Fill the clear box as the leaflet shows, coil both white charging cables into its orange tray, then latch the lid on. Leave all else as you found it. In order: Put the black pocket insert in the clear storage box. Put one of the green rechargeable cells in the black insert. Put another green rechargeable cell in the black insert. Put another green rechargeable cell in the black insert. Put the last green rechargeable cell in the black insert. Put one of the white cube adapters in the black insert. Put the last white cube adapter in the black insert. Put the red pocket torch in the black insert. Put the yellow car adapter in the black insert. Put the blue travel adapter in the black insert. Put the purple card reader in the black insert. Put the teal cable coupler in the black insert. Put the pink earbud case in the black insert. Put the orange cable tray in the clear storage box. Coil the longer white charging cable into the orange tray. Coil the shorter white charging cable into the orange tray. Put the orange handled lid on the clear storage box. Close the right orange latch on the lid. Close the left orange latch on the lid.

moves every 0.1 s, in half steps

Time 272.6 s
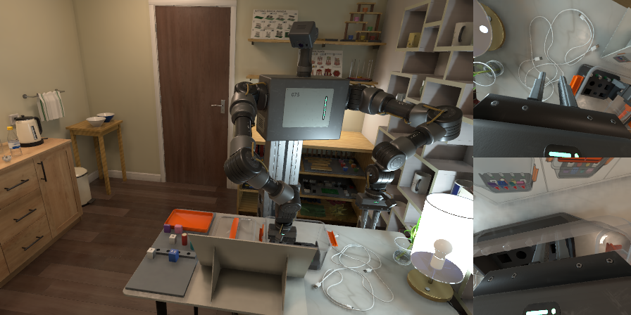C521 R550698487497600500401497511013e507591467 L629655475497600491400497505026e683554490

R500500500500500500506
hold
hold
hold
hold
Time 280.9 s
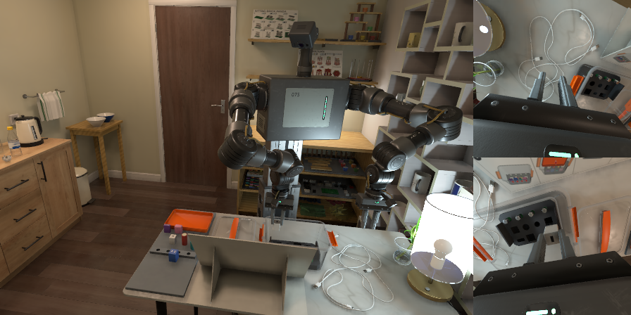C521 R549666495500600500401499514026e505573460 L629655475497600491400497505026e683554490

R614504505498498499500e621494502
R613514504498498496500e604512515
R606534503494498494500e589530525
R593556502491498492500e570546531
R575580501488498489500e543570538
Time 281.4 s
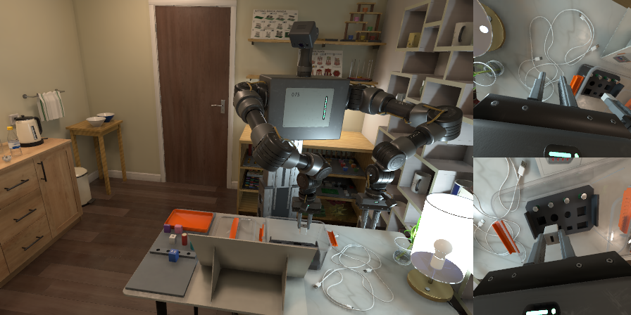C521 R577672496502600497401502512026e532577464 L629655475497600491400497505026e683554490

R549596498485498487500e511584541
R527592497485498487500e494576535
R509574496485498489500
R502546497491498492500
R498524499
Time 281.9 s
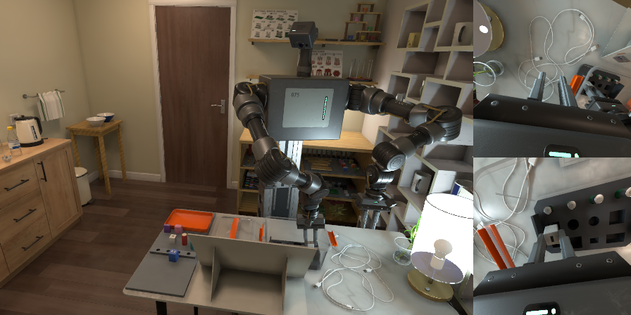C521 R584692495511598486401512510026e533593472 L629655475497600491400497505026e683554490

hold
hold
hold
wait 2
R498502499
R500508500
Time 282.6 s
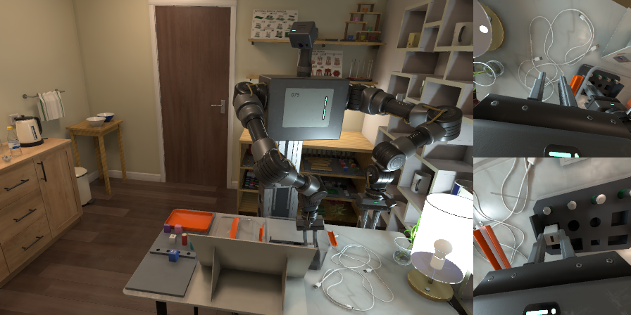C521 R584693495511598486401513510026e532594472 L629655475497600491400497505026e683554490

R500512500
R500512500
R500512500
R500512500
R499508502
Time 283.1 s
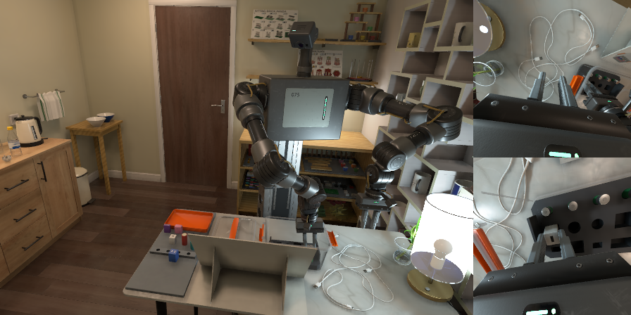C521 R584696495511598486401513510026e532596473 L629655475497600491400497505026e683554490

R497502505
R494500506500502500500
R495500504
R499502502505500503500
R501504498510500506500
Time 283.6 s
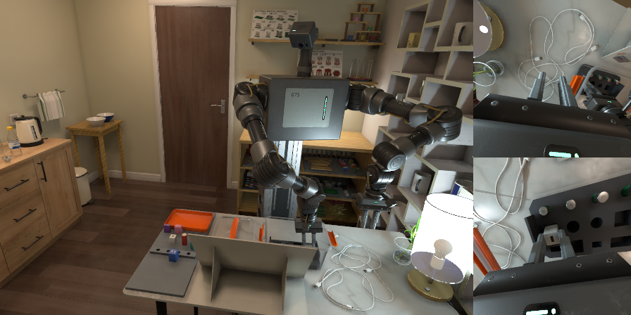C521 R583697496511598487401512511026e532596473 L629655475497600491400497505026e683554490

R502504497514500508500
R503504495514500508500
R505504496512500507500
R504506498509500505500
R501508498507500504500
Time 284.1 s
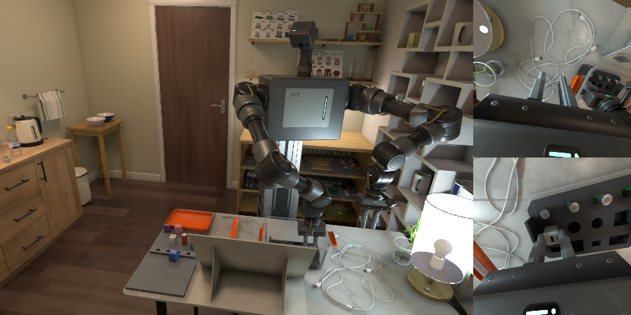C521 R584698495505600497401505511026e534595473 L629655475497600491400497505026e683554490

R501510498
R501510498502500501500
R500512500
R500512500
R499510502
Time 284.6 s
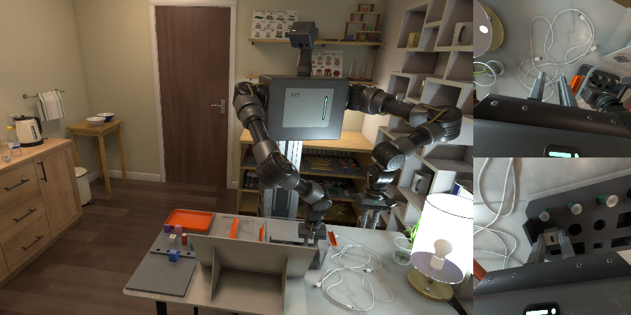C521 R584701494503600499401504512026e535597474 L629655475497600491400497505026e683554490

R500506500
hold
hold
R500502500500500500510
R500502500500500500506
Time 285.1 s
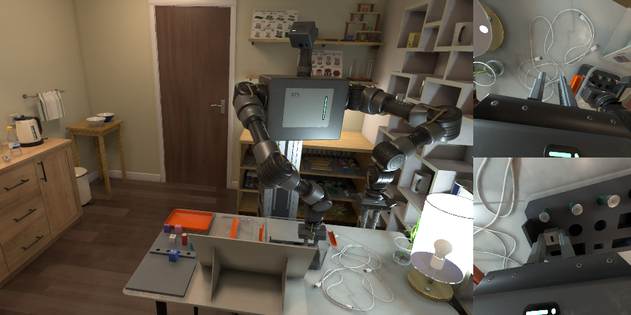C521 R584701494503600499401503512026e535597475 L629655476497600491400497505026e683554490

hold
hold
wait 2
R497500501
R497478501
R497450501501500503500
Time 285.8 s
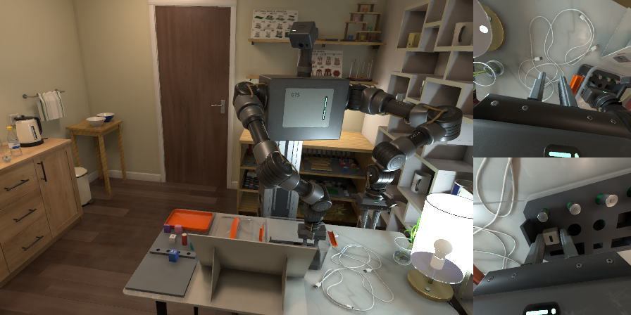C521 R584700495503600499401503512032e535597474 L629655475497600491400497505026e683554490

R491420500e499448469
R478402502500500504500
R454402504
R431414509501500503509
R406440511502500504500
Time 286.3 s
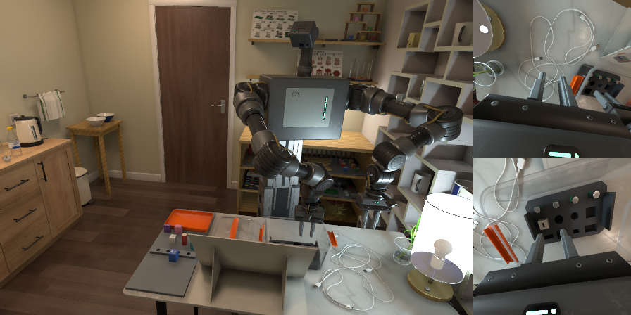C521 R576678496501600499401501512036e529583465 L629655476496600491400497505026e683554490

R392464512
R386486511
R382498514e398496493
R381506515e393498499
R384506515
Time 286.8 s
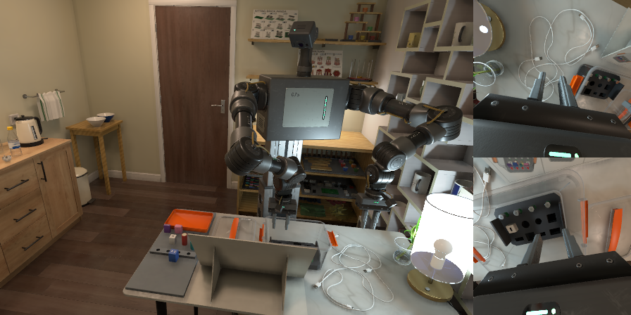C521 R547674499500600500401500511041e505580462 L629655475497600491400497505026e683554490

R385506513
R384504515
R382504514
R385504513
R384506515
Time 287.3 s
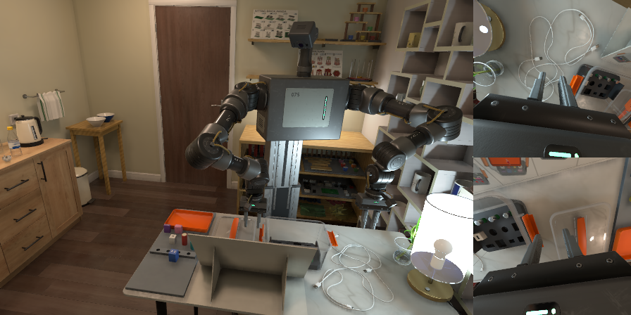C521 R518675502500600500401500511041e470579471 L629655475497600491400497505026e683554490

R385506513e354474583
R385506513e362464594
R385504513500502500500e363462611
R385504513e380464623
R382504514e397456621
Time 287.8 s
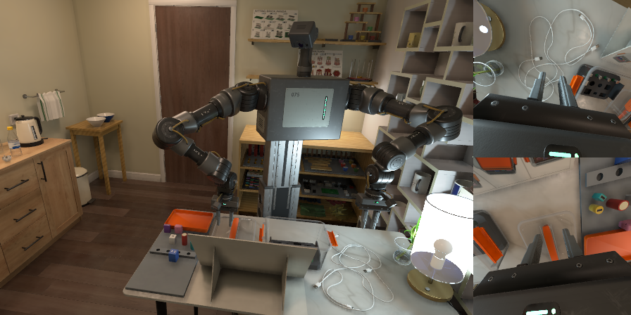C521 R488677506499600500401499513041e436571497 L629655475497600491400497505026e683554490

R385504513e421448607
R385504513e435446599
R386504511e448446588
R386504511
R385504513
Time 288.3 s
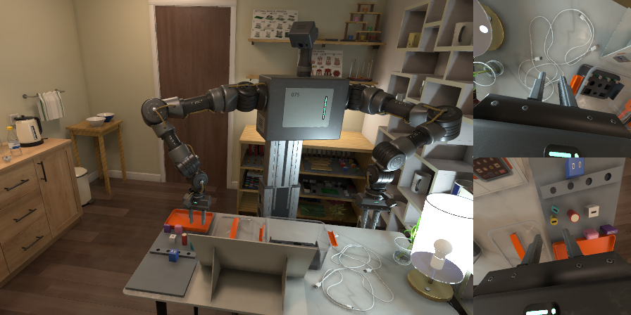C521 R459678509500600500401500512041e421559520 L629654475497600491400497505026e683554490

R385508513
R395524512
R407544510
R439554507
R471550502
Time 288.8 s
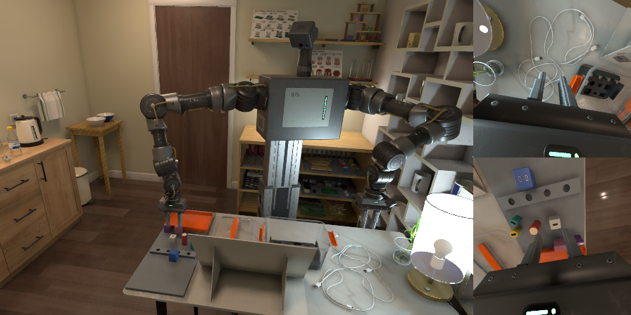C521 R434685512500600500401500512041e419557526 L629654476497600491400497505026e683554490

R495532502
R499514502
hold
R502500501
hold
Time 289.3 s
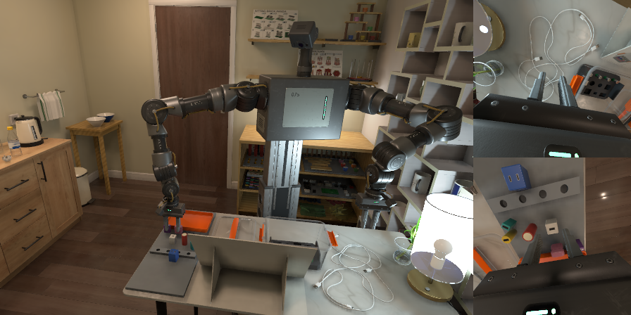C521 R434690512500600500401500512041e420560524 L629655476497600491400497505026e683554490

hold
hold
R502512501498502499500
R502526501498504499500
R502536501
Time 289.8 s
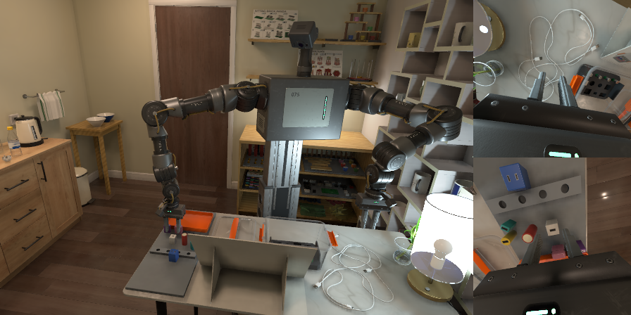C521 R434692512500600500401500514041e421562523 L629655476497600491400497505026e683554490

R501536498
R500532500
R500526500
R502516501
R500508500
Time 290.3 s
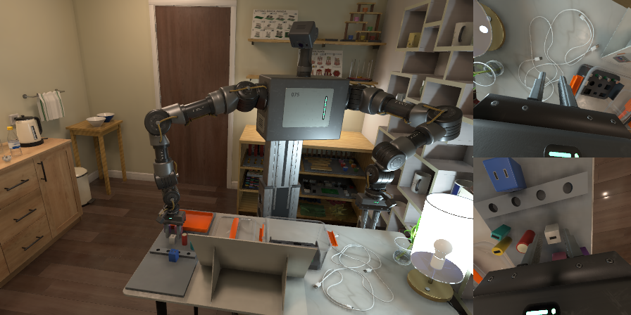C521 R434700512500600500401500514041e423568519 L629655475497600491400497505026e683554490

hold
hold
hold
R500500500500500500460
hold
hold
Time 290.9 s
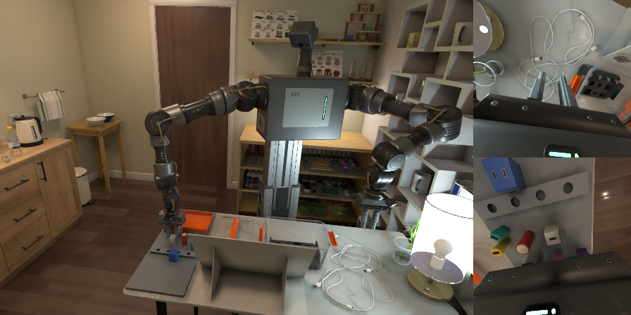C521 R434700512500600500401500514027e423569519 L629655475497600491400497505026e683554490

hold
hold
hold
R502484501
R502458501
R507430499
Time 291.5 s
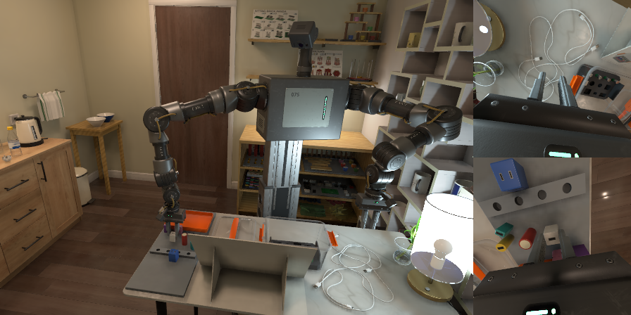C521 R434695512500600499401500514026e422566520 L629655475497600491400497505026e683554490

R521408496
R550412489
R583436480
R607460473
R615472471502498501500
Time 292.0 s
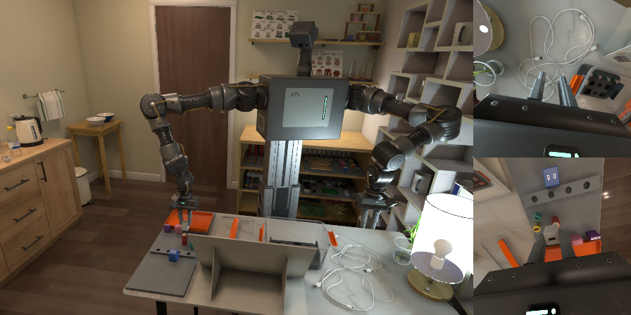C521 R452678508500600499401500514026e419556526 L629655476497600491400497505026e683554490

R615476471
R617476472
R614476473e541536415
R616474474
R614474473500498500500
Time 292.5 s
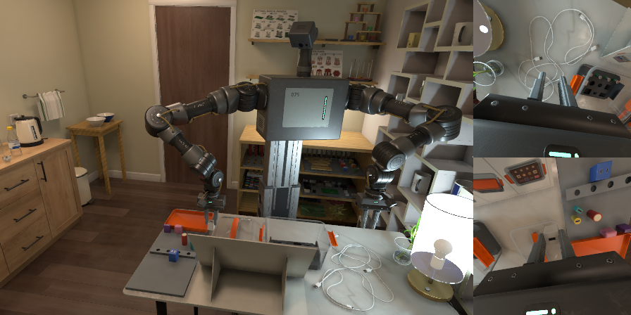C521 R481672500500600499401500513026e428565507 L629654476497600491400497505026e683554490

R617476472
R615478476
R617480481502498501500e616528384
R619482489e631524390
R620486495e644522400
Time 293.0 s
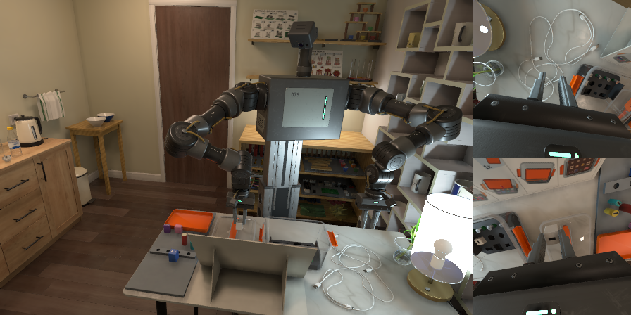C521 R510667495500600500401500511026e453573479 L629654475497600491400497505026e683554490

R620490504e650520415
R619494510e663504423
R618498514500498500500e668500439
R617504516e669494458
R608524516498500503500e664506478
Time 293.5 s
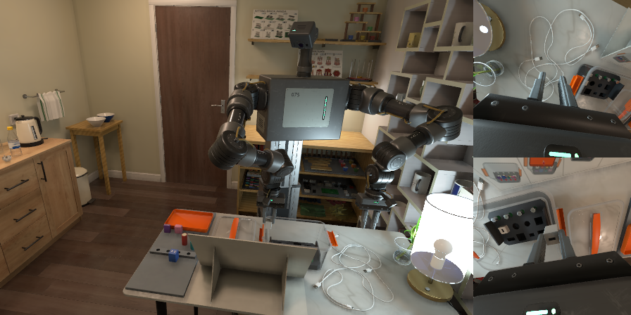C521 R541666498499600500401500510026e494575462 L629655475497600491400497505026e683554490

R592552513493500508500e649530501
R564582509489500512500
R530600503487500515500
R505598498487500515500
R497580498489500512500
